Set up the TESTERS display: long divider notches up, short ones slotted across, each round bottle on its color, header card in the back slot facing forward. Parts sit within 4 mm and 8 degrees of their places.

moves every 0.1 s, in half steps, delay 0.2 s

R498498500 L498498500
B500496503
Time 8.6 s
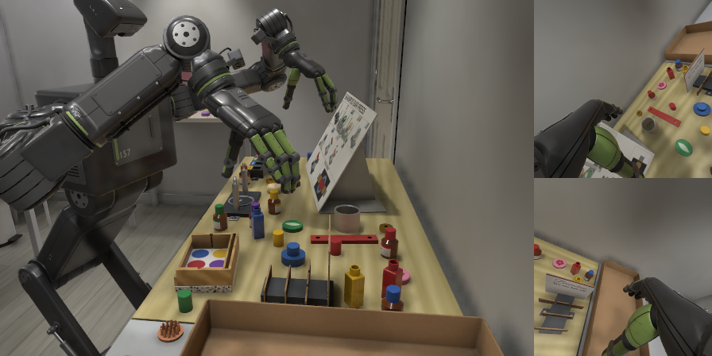C520 R498559398500600500588500452096t515488623i521606624m504606625r487607622l472604602e415549386 L526550507500600500413500549096t515512623i521394624m504394625r487393622l472396602e502537588

B499485512
B499471523
B499458534
B499449540
B498444544
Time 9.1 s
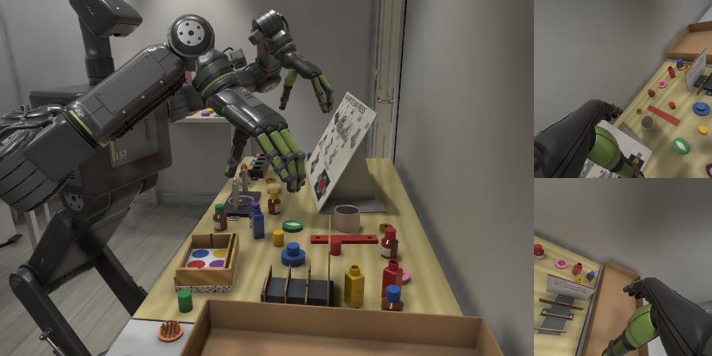C520 R499558397500600499590500456096t515488623i521606624m504606625r487607622l472604602e416549381 L523551507500600499410500544096t515512623i521394624m504394625r487393622l472396602e496537586

B498445543
B499451539
B499459533
B499471524
B500486511
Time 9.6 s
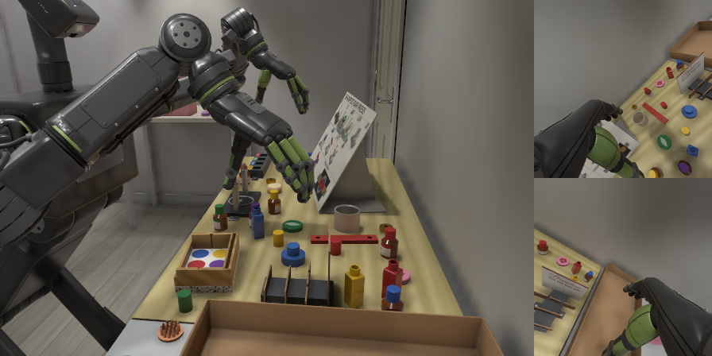C520 R501559388500600500595500469096t515488623i521606624m504606625r487607622l472604602e422549361 L508550500500600500405500531096t515512623i521394624m504394625r487393622l472396602e470537576

hold
hold
hold
hold
hold
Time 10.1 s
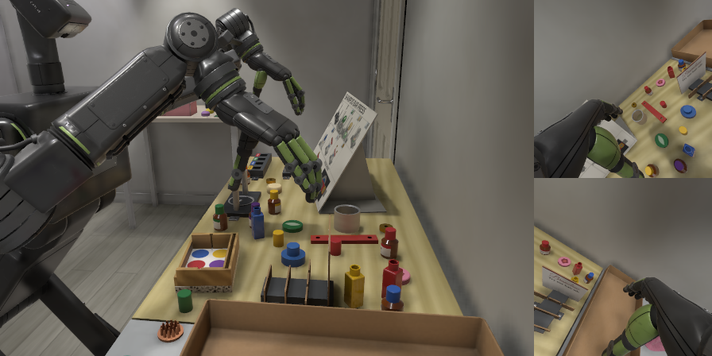C520 R503559387500600499596500473096t515488623i521606624m504606625r487607622l472604602e426549356 L506551500500600500404500527096t515512623i521394624m504394625r487393622l472396602e463537573

hold
hold
hold
hold
hold
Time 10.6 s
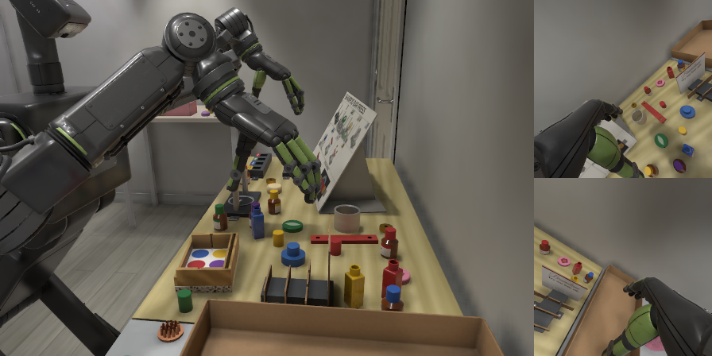C520 R503559386500600500596500473096t515488623i521606624m504606625r487607622l472604602e425549355 L505550499500600500404500527096t515512623i521394624m504394625r487393622l472396602e464537572

Ri501500500r500487501l500497502
Ri502500500m501500500r500460494l502476507
Ri502500500m502500500r502440468l506444494
Rm502500500r503451451l507440465
Rr503478455l504464454
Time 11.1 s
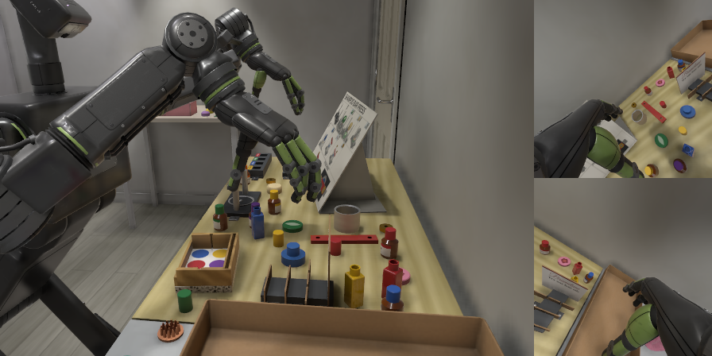C520 R503559387500600500596500473096t515488623i523605624m505606625r487576619l473587609e425549355 L505550499500600500404500527096t515512623i521394624m504394625r487393622l472396602e464537572

Rl501493468
Rl500501487
Rt500502501i500497501m500498500r500500497l501501495
R499504506t500512501i500485501m500488500
R502512512499498496500t500511501m500488500
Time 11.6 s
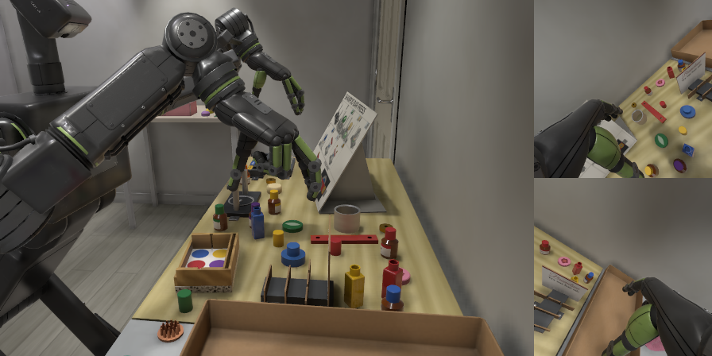C520 R503559387500600500596500473096t515488623i523605624m506606625r490540567l478539562e425549355 L505550499500600500404500527096t515512623i521394624m504394625r487393622l472396602e464537572

R505518519t500513500i501489500m500488500
R507520519499498496500t500512500i501490500m500488500
R507522521499498496500t500513500i500489500m500488500
R507522521499498494500t500514500i500489500m500488500
R507520521t500512500i500488500m500488500
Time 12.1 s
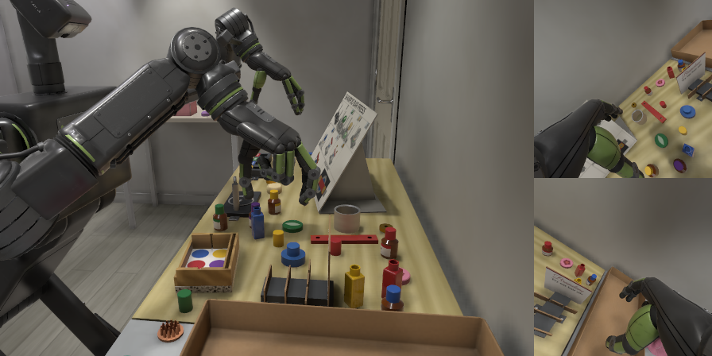C520 R504563391503600498597497475065t515507624i524585626m506587625r490540566l479539560e426551356 L505550499500600500404500527096t515512623i521394624m504394625r487393622l472396602e464537572

R505520519499498496500t500510500i500488500m500488500
R505520519499496496500t500509500i500487500m500488500
R505520519499496494500t500509500i500488500m500488500
R507522521t500510500i500493500m500489500
R507522521501498496500t500509500i500496500m500494500
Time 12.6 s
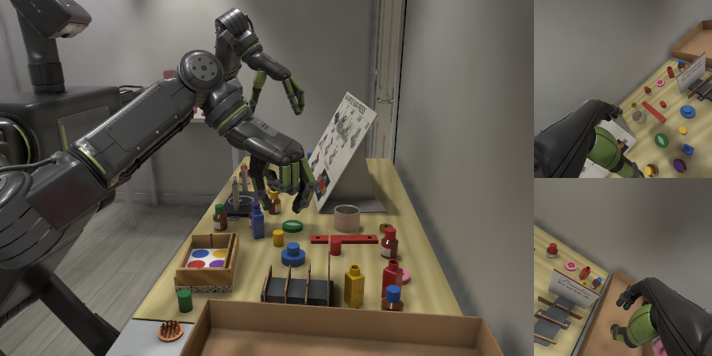C520 R507569396507600498597492477028t515524624i524566626m506568626r490540566l479539560e427555357 L505550499500600500404500527096t515512623i521394624m504394625r487393622l472396602e464537572

R507520521499498496500t500504500m500497500
R505520519499498494500t500500499i500498500
R505520519499498494500t500501500
R505520519499498496500t500502500i500500499
R507520521499498496500
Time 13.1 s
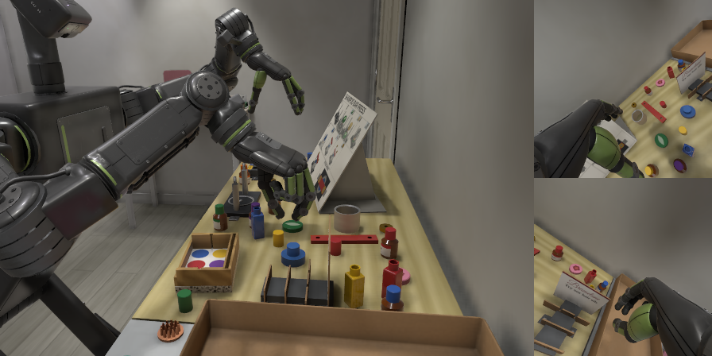C520 R509575402512599497597488479012t515532624i524559626m506560626r490540566l479539560e428558358 L505550499500600500404500527096t515512623i521394624m504394625r487393622l472396602e464537572

R507522519499498496500
R507522519499498496500
R505520519499498494500
R505522519501498494500
R505524519501498496500
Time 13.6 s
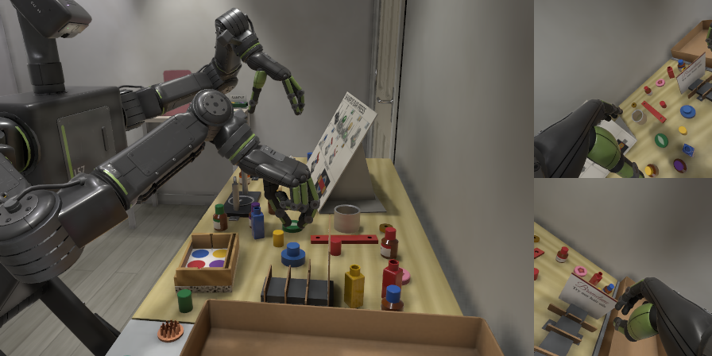C520 R512581407516599496597484481010t515534624i524560625m506560626r490540566l479539560e430562360 L505550499500600500404500527096t515512623i521394624m504394625r487393622l472396602e464537572

R505522517499498496500
R505522517499498496500
R505524517499498496500
R506524515499498496500
R504524515501498496500
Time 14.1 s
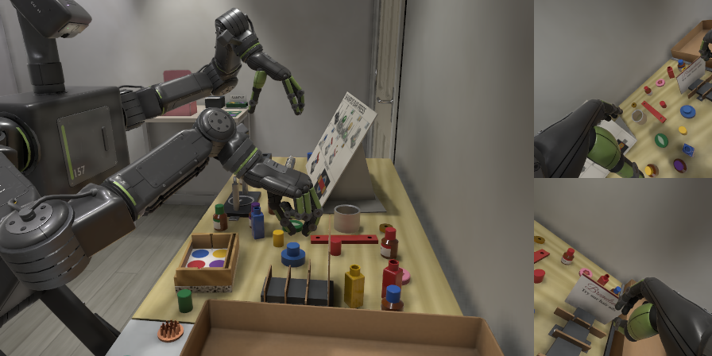C520 R514587412519598496597480483010t515534624i524560625m506560626r490540566l479539560e431566362 L505550499500600500404500527096t515512623i521394624m504394625r487393622l472396602e464537572

R504524515501498496500
R504526513499498496500e502524511
R502526512
R502528511
R502526511501498496500
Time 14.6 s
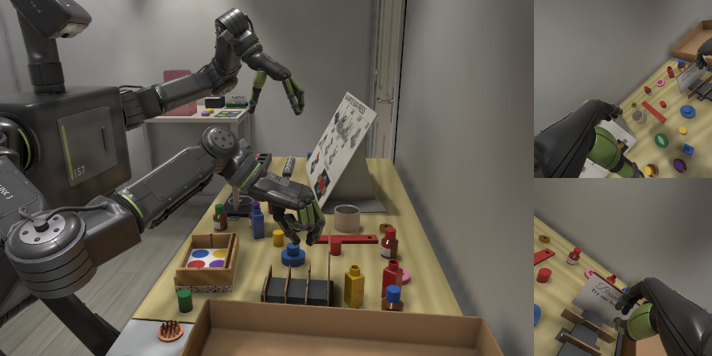C520 R516595417523597495596477485010t515534624i524560625m506560626r490540566l479539560e432570365 L505550499500600500404500527096t515512623i521394624m504394625r487393622l472396602e464537572

R501528508
R501528506498500498500
R501530504498500498500
R499530504
R498526502
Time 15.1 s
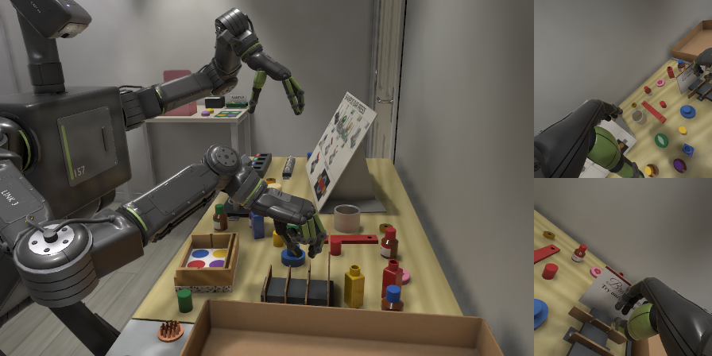C520 R517603419525597495596475486010t515534624i524560625m506560626r490540566l479539560e432575367 L505550499500600500404500527096t515512623i521394624m504394625r487393622l472396602e464537572

R498524500
R498516500
R498506500
hold
hold
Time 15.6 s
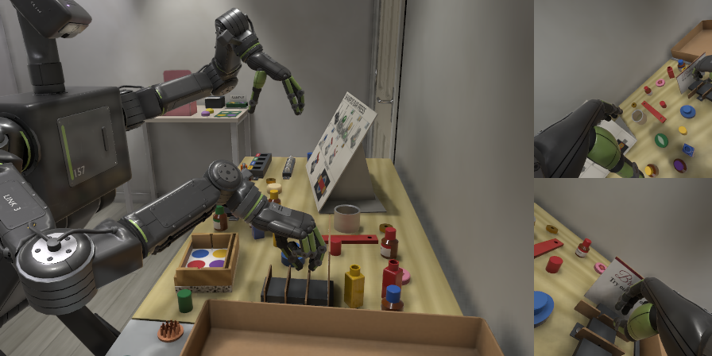C520 R517610420525597495596474486010t515534624i524560625m506560626r490540566l479539560e431578367 L505550499500600500404500527096t515512623i521394624m504394625r487393622l472396602e464537572

hold
hold
R498496498
R496494497
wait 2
R498498498
hold
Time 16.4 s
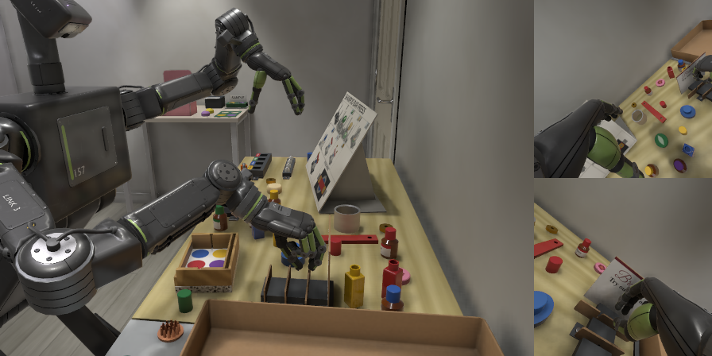C520 R517609420525597495596474486010t515534624i524560625m506560626r490540566l479539560e431578367 L505550499500600500404500527096t515512623i521394624m504394625r487393622l472396602e464537572

R498502498
R500510498
R502520498
R502524500
R502522500
R500520498
R498520498
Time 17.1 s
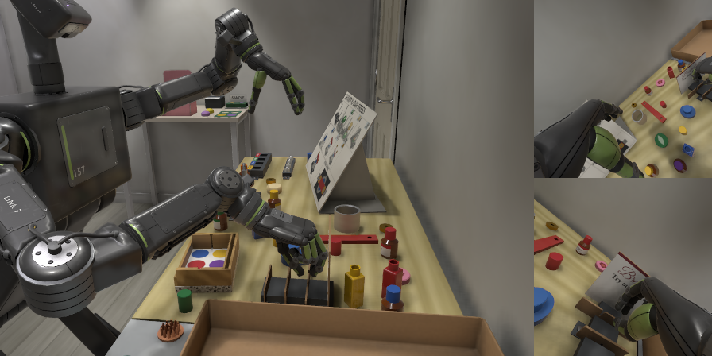C520 R518613419525597495596474486010t515534624i524560625m506560626r490540566l479539560e430580367 L505550499500600500404500527096t515512623i521394624m504394625r487393622l472396602e464537572

R498520498
R498516500
hold
hold
Rt500502500i500499500m500497499
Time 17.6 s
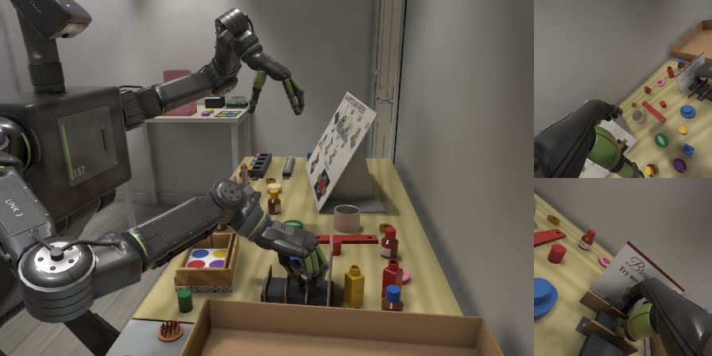C520 R518619419525597495596474486010t515534624i524560625m506560626r490540566l479539560e430582368 L505550499500600500404500527096t515512623i521394624m504394625r487393622l472396602e464537572

Rt500504500i500496500m500494499
Rt500504500m500495500
Rt500504500i500496500m500496500
Rt500504500i500496500m500496500
Rt500499500i500496500m501500500
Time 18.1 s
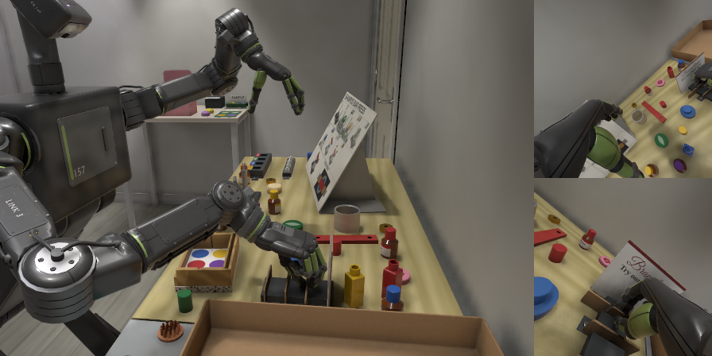C520 R518619419525597495596474486003t515537624i524557625m506555625r490540566l479539560e430582368 L505550499500600500404500527096t515512623i521394624m504394625r487393622l472396602e464537572

Rt500501499m500499499
Rt500509497i499498499m500496498r500500499l500500499
Rt501516495i498496498m499493497r500500497l500500497
Rt502519493i498494497m499492496
Rt502517494i498493497m499491496r500500497l501500497
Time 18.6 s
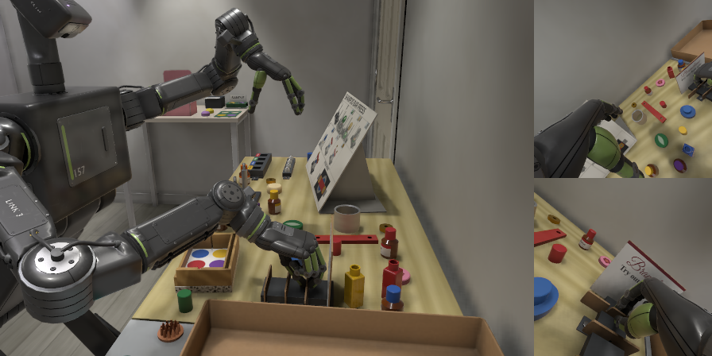C520 R518619419525597495596474486000t515538624i524553625m506554625r490540566l479539560e430582368 L505550499500600500404500527096t515512623i521394624m504394625r487393622l472396602e464537572

Rm499491495r500500497l501501497
Rr500500497
Rr500500497l500500498
Rr500500497l500500498
hold
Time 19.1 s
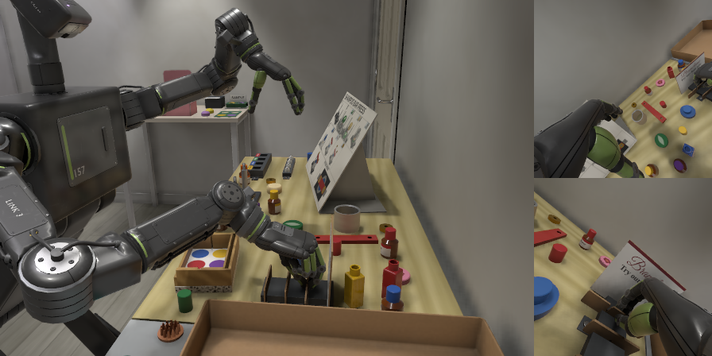C520 R518619419525597495596474486000t515540624i523554625m506553625r491540561l479540555e430582368 L505550499500600500404500527096t515512623i521394624m504394625r487393622l472396602e464537572

R498486498r499501498l500501498
R498468500
R489448504500498500500
R474436510m500491496r500501499l500501499
R450440520502496502500e498484489
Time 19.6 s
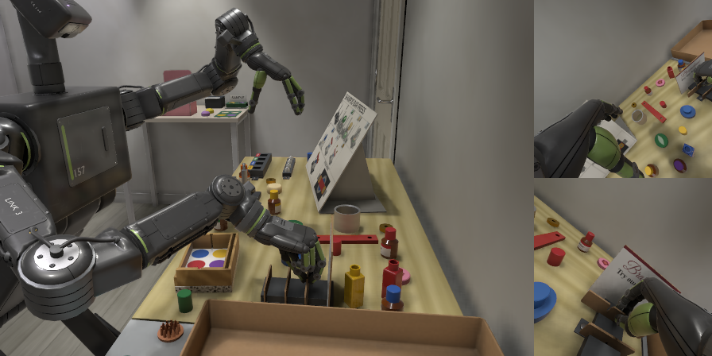C520 R518615420525597495596474487000t515540624i523554625m506553625r490541557l479541552e430581368 L505550499500600500404500527096t515512623i521394624m504394625r487393622l472396602e464537572

R426452532501496504500
R413466538499494504500m499492496r500502499
R408478542499494504500
R406486543501494506500
R404488543501494506500
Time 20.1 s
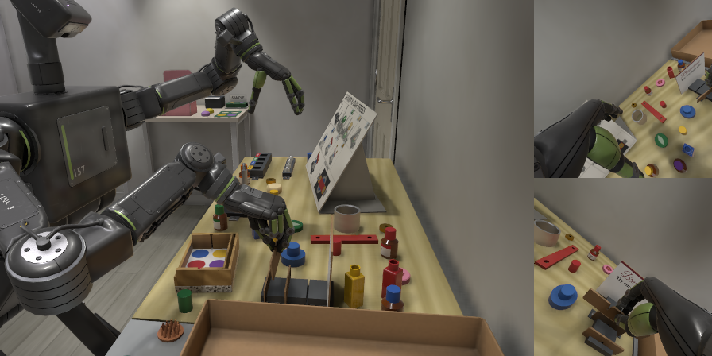C520 R501602427524597496597476490000t515540624i523554625m506553625r490542556l478542551e430577365 L505550499500600500404500527096t515512623i521394624m504394625r487393622l472396602e464537572

R404490543501494506500
R404492543499494506500e519480509
R410500542499494504500e525460508
R419508537501494504500e525458510
R441518527e520466511
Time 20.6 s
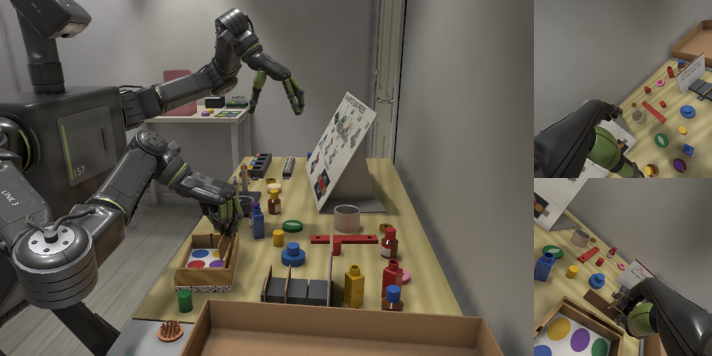C520 R476600439520598498598480496000t515540624i523554625m506553625r490543556l478542551e431575366 L505550499500600500404500527096t515512623i521394624m504394625r487393622l472396602e464537572

R466524513499498504500e513476508
R485518504e506488503
Re502494500
R498500500
hold
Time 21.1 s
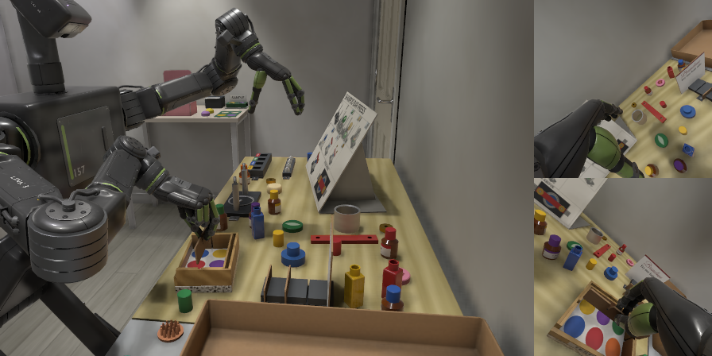C520 R466604444518598499598482498000t515540624i523554625m506553625r490543556l478542551e436568368 L505551499500600500404500527096t515512623i521394624m504394625r487393622l472396602e464537572

Rt501516494
hold
R498500500500498502500
R498502500499492506500
R500504500499490508500
R500508500
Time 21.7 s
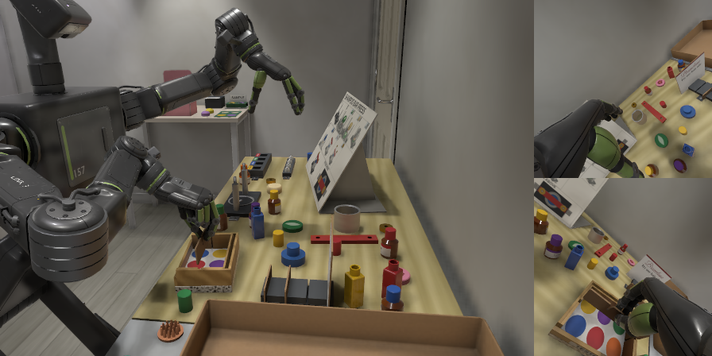C520 R466605444516599499599484499000t515540624i523554625m506553625r490543556l478542551e436567368 L505550499500600500404500527096t515512623i521394624m504394625r487393622l472396602e464537572

R498510502500498502500
R498510500
R498510500
R498510498
R496510499
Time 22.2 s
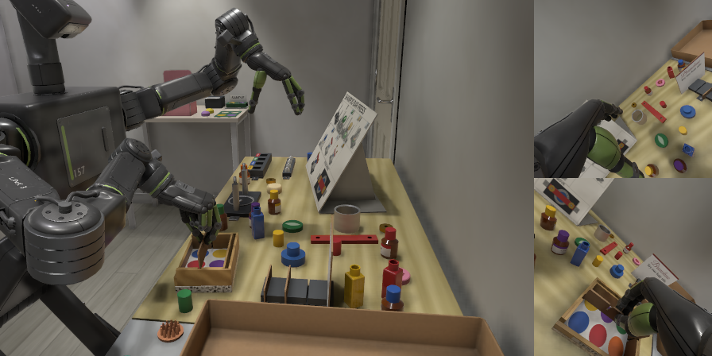C520 R466607445513599499599487504000t515540624i523554625m506553625r490543556l478542551e435568367 L505550499500600500404500527096t515512623i521394624m504394625r487393622l472396602e464537572

R498510498
R498510500
R498510500
R498510500
R498508498
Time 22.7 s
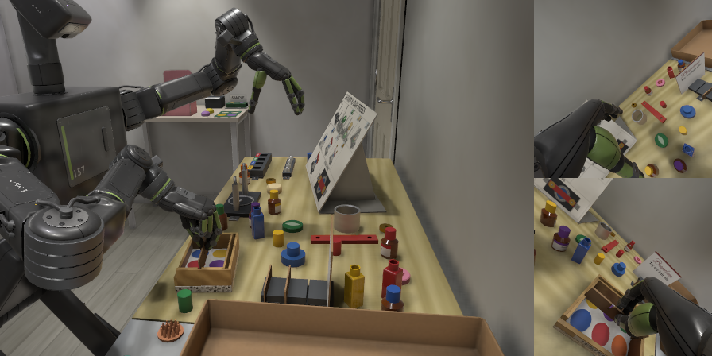C520 R466611445513599499599487503000t515540624i523554625m506553625r490543556l478542551e434569367 L505550499500600500404500527096t515512623i521394624m504394625r487393622l472396602e464537572

R498508498
R496510499
R496510499
R498510498
R498510498t500515494
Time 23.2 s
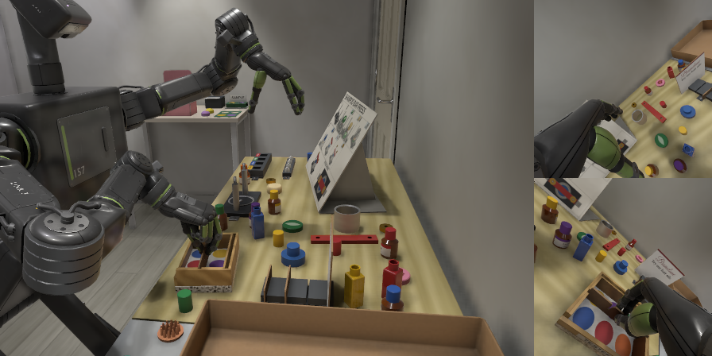C520 R466614445513599499599487503000t515540624i523554625m506553625r490543556l478542551e434571367 L505550499500600500404500527096t515512623i521394624m504394625r487393622l472396602e464537572

R498508500t500508497i499496498m500496498
Rt500501500i500499500m500500501
Rt500498500i500502500m500502500
Rt500496500i500504500m500504500
Rt500495500i500506500m500507500r500499502l500499501
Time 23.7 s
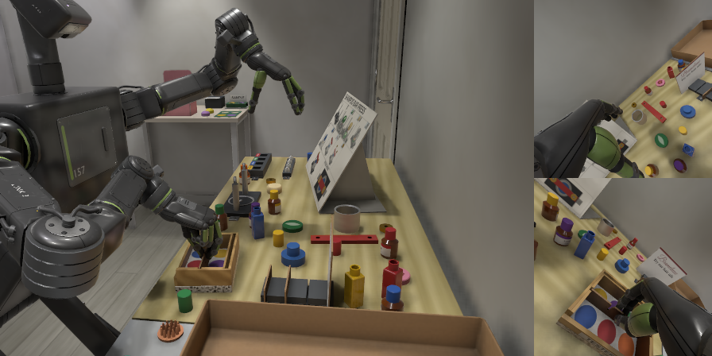C520 R466616445513599499599487503000t515539624i523554625m506553626r490543556l478542551e433572367 L505550499500600500404500527096t515512623i521394624m504394625r487393622l472396602e464537572

Rt500495500m500506500r500497503l500499504
Rt500497500i500502500m500503500r500498506l500499503
Rt500499500r500499504l501499505
Rl501499504
Rr500500502l501499504
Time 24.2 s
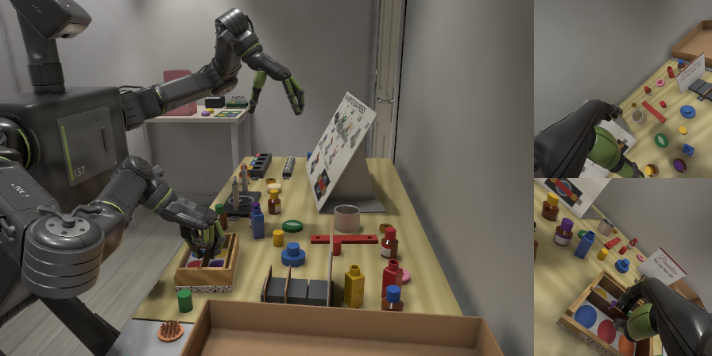C520 R466616445513599499599487503012t515533624i523560625m506560626r490540561l478540555e433573367 L505550499500600500404500527096t515512623i521394624m504394625r487393622l472396602e464537572

Rr500500502l500500502
Rr500500502
Rr500500502l500500501
Rr500500502
Rr500500502 Li501500500r500508501l500501501
Li502500500m501500500r500538496l502520507
Li502500500m502500500r502562471l505552498
Lr502552451l507562471
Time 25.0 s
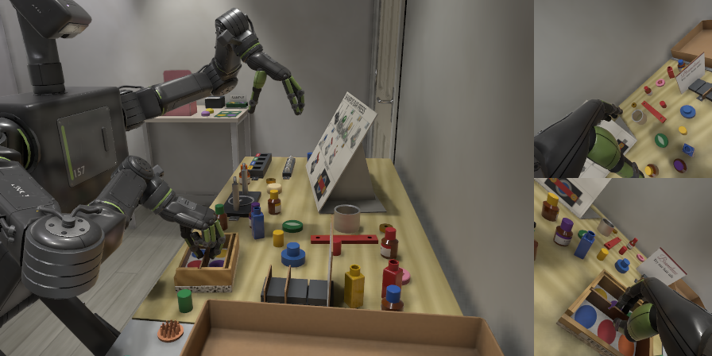C520 R466616445513599499599487503012t515533625i523560625m506560626r490540565l479539560e433572367 L505550499500600500404500527096t515512623i521394624m504394625r487393622l472396602e464537572

Lr503524452l505539452
Ll502512465
Ll500499484
hold
R498488498 L496504489t500489501i500515501m500512500r500500499l500499497
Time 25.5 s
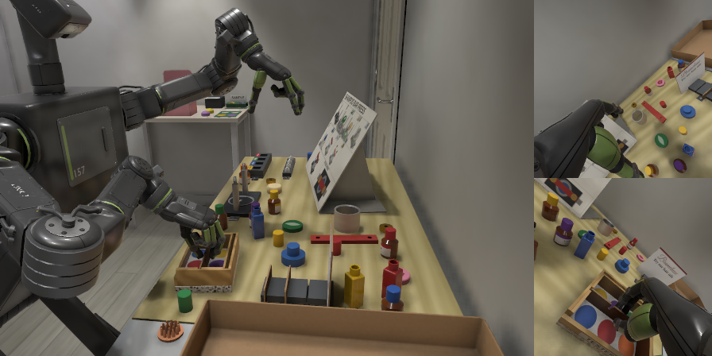C520 R466616445513599499599487503012t515533625i523560625m506560626r490540566l479539560e433572367 L505550499500600500404500527096t515512623i523394624m506394625r490460568l479462565e464537572

R498472498 L494514475t500488501
R494456485 L494524461500498498500t500487501i501512500m500512500
R492448464500500502500 L494530450t500488500i501511500m500512500
R487444441501502504500 L493532446501498496500t500488500i500512500m500512500
R484442426501502504500 L493534444499496496500t500489500i500512500m500512500
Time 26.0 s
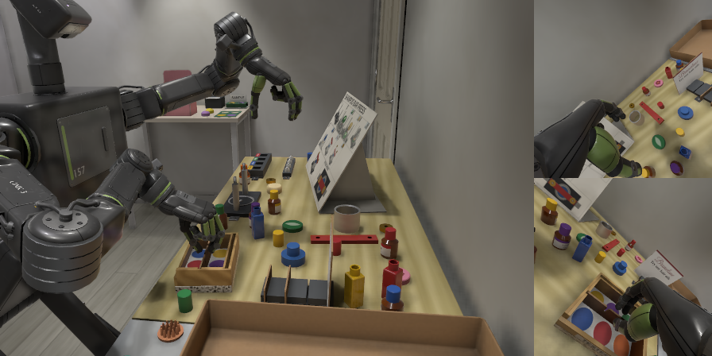C520 R466612444513599499599487504012t515533625i523560625m506560626r490540566l479539560e433569366 L505553496500600500404500527080t515501624i523409625m506405625r490460566l478461560e466537570

R481442416501502504500 L493534444t500489500i500512500m500512500
R484446414501502506500 L492534448500498498500t500490500i500512500m500512500
R486446415501502506500 L494536448500498498500t500490500i500513500m500512500
R482446414501502506500 L494536448498498498500t500490500i500506500m500512500e521504459
R477446415 L494536448498496498500t500490500i500506500m500505500
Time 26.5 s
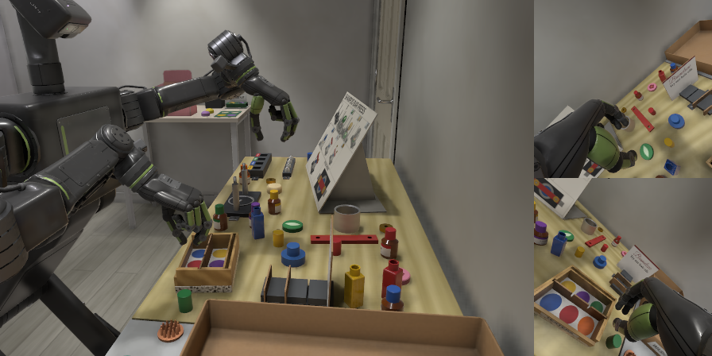C520 R462596424509600499600491502012t515533625i523560625m506560626r490540566l479539560e416558349 L504563481503600500403502524040t515482625i524429626m506426625r490460566l478461560e472539560

R479448416499502504500 L494532448t500494500m500505500
R481448416501502506500 L494534448501498496500t500494498i499506498m500505498r500500499l501500499
R484448414501502506500 L494536448501498496500t500496500i500501500m500503500r499500500
R483454416501502504500 L494536448498498498500t501492498i499504499m500503499r500500499
R483464420499502504500 L494536448498496498500t501484495i499507498m500506497r500500497l500500497
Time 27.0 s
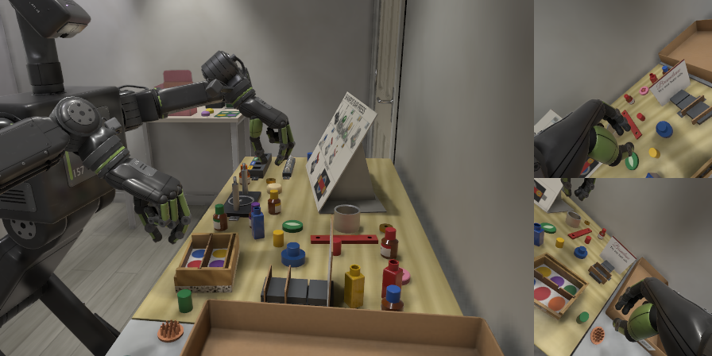C520 R457583401504600500600496500012t515533625i523560625m506560626r490540566l479539560e388550338 L503574466505600500403504522016t515470624i524440625m506438625r490460566l479461560e478541548

R488482439499502504500 L494534450t500501500i500498500m500499500r500500501l500501500
R492504464 L494534450500498498500l500500501
R496512485500500502500 L496536451498498498500t499509503r500500502
R499506496 L496536451499498496500e506514448
R498500502 L494536452498496498500e504512448
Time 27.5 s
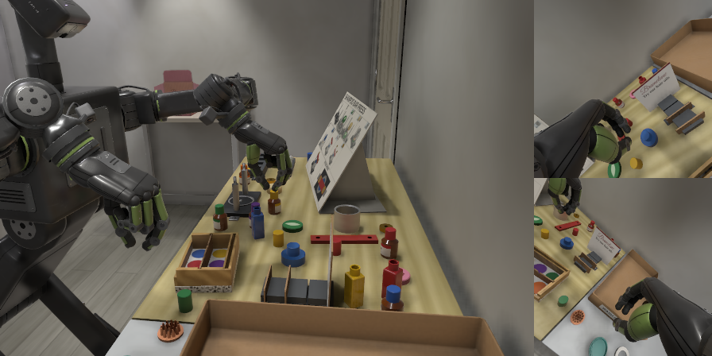C520 R454576382501600500600499498012t515533625i523560625m506560626r490540566l479539560e371550337 L501584452506600500402506520009t516464623i523440625m506440624r490460566l479461559e482546534

L494534450498496498500e502512448
L494534450
L494536450500498498500
L494536452499498496500
L494540452499498496500
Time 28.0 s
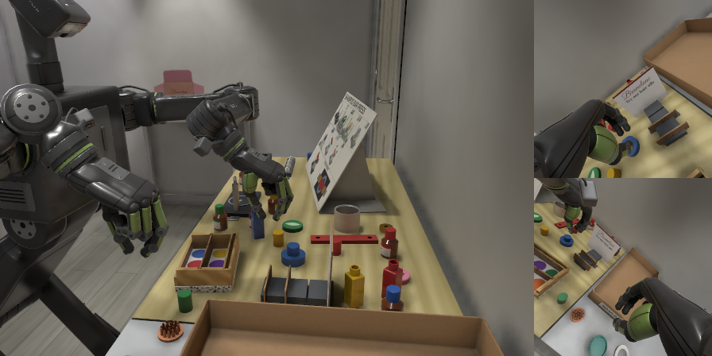C520 R453578381500600500600500498012t515533625i523560625m506560626r490540566l479539560e370550337 L500594438508600500402508517014t515468624i523439625m506439625r490460566l479461560e483550519

R499498504 L495540455
L495544459500498498500
L495544469
L497538479
L497526491498498500500
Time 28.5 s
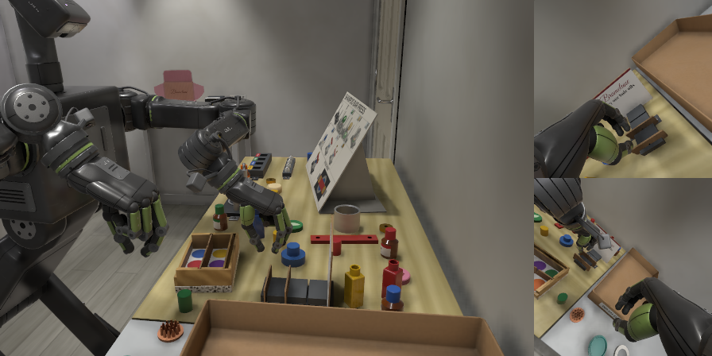C520 R453577381500600500600500498012t515533625i523560625m506560626r490540566l479539560e370550337 L499605425511599500402510515014t515468624i523439625m506439625r490460566l479461560e481556506

L498512500
hold
hold
hold
hold
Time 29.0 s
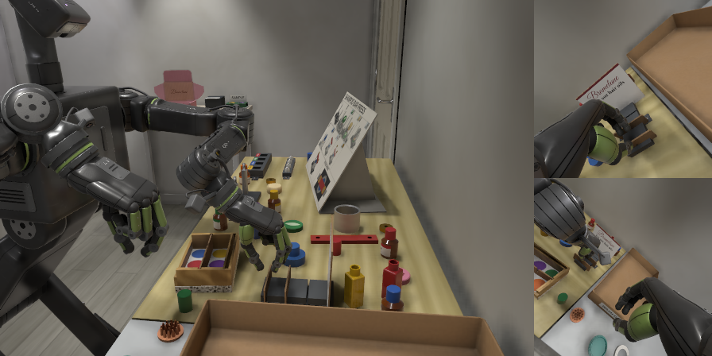C520 R453577382500600500600500498012t515533625i523560625m506560626r490540566l479539560e370550337 L499612422511599500402511514014t515468624i523439625m506439625r490460566l479461560e480560502

hold
R501498506 L497494504
hold
L499496504
Le500492498
hold
L498498502
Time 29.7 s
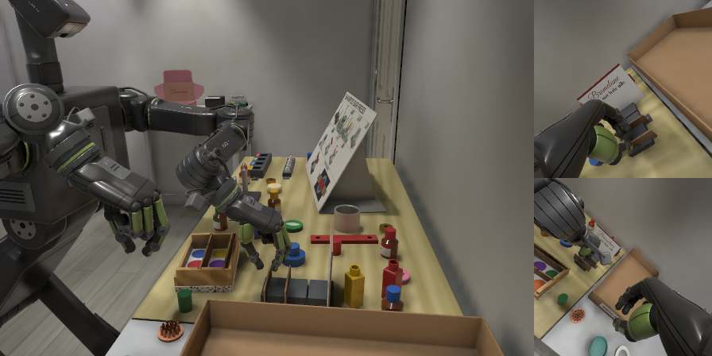C520 R454577382500600500600500498012t515533625i523560625m506560626r490540566l479539560e371550337 L499611422511599500402511514014t515468624i523439625m506439625r490460566l479461560e480560503

L495510503
L495522503502500500500
L495526503
L498522502
L500518502
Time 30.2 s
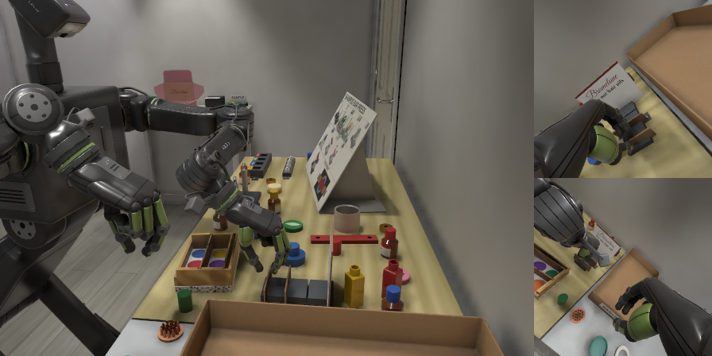C520 R454578382500600500600500498012t515533625i523560625m506560626r490540566l479539560e371550337 L499614422511599500402511515014t515468624i523439625m506439625r490460566l479461560e480560502

L500516502
hold
L498502502
hold
Lt500495500i500504500m500504500
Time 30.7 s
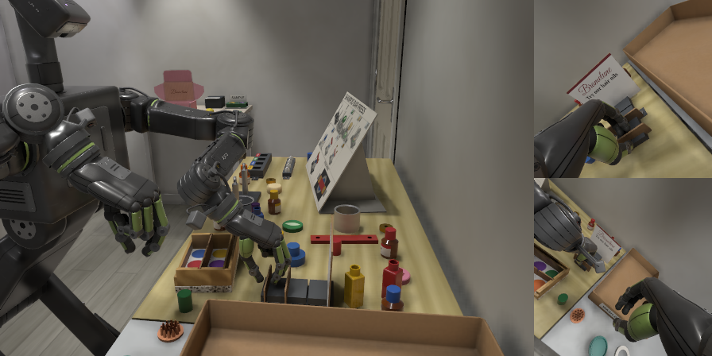C520 R454578382500600500600500498012t515533625i523560625m506560626r490540566l479539560e371550337 L499619422511599501402510515014t515468624i523439625m506439625r490460566l479461560e480563502

hold
Lt500495500i500504500m500504500
Lt500496500i500504500m500504500
Lt500496500i500504500m500504500
Lt500496500i500505500m500504500
Lt500501500i500505500m501500500
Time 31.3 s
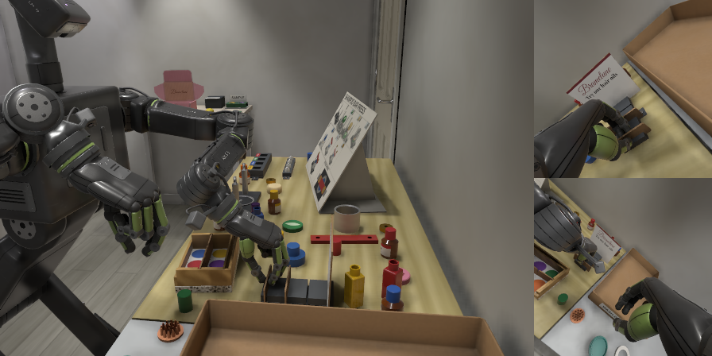C520 R454577382500600500600500498012t515533625i523560625m506560626r490540566l479539560e371550337 L498619422511599501402511515003t515462624i524443625m506444625r490460566l479461560e479563502

Lt500494498i499502499m500502499
Lt501487495i498504497m500505497r500500497l500500497
Lt502482493i498507496m499508496l501500497
Lr500500497
Lr500500497l501499498
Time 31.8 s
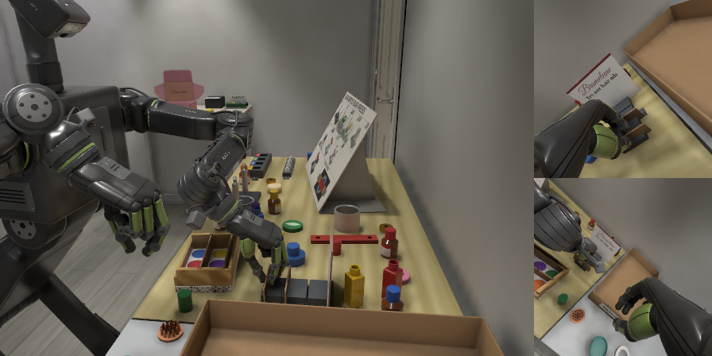C520 R454578382500600500600500498012t515533625i523560625m506560626r490540566l479539560e371550337 L499619422511599501402510515000t515460624i523446625m506446625r490460565l479461559e479563502

Lt502485494l500500498
Lr500500497l500500498
Lr500500497l500500498
L499488504
L499470504r500499497l500499498
L495454505500506500500
